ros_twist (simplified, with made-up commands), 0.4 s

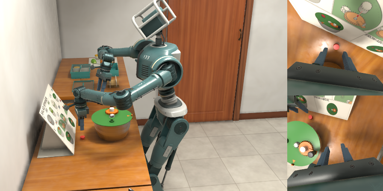R 375 -96 216, 28 12 -95, 36 -93 -1, 37. L 527 122 93, 4 1 -100, 8 -100 0, 48. Base. Camera 641 1868 1007, -25 -89 -39, -96 27 0

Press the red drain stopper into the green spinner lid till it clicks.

right_twist: {linear: {x: 0.026, y: -0.052, z: 0.010}, angular: {x: -0.01, y: 0.00, z: -0.11}}
right_gripper: {position: 0.037}
left_twist: {linear: {x: -0.008, y: -0.011, z: -0.057}, angular: {x: 0.00, y: 0.07, z: 0.05}}
left_gripper: {position: 0.048}
cmd_vel: {linear: {x: 0.000, y: 0.000}, angular: {z: 0.000}}
